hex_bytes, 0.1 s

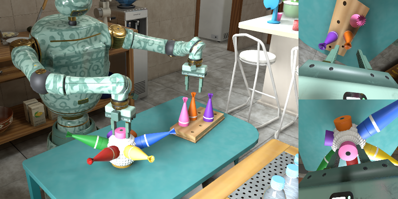R -109 664 1106, 0 100 1, 91 0 -42, 50. L 218 614 1445, 1 100 1, -91 1 42, 55. Base. Camera 803, 0 42 91, 100 0 0

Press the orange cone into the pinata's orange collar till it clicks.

8008008008008008009998217FF8D78008008007FA800800800
